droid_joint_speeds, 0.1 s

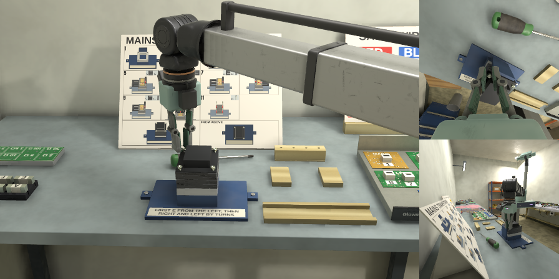R joints 43 92 199 199 0 -92 17, 680 -581 104, 0 0 -100, -86 -51 0, 13. Torso joints 608. Base. Camera 566 285 505, 6 -91 -41, -100 -6 -2

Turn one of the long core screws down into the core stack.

[-0.05, 0.00, -0.003, -0.003, -0.07, 0.04, -2.16, 0.87, 0.000, 0.000, 0.000, 0.00]
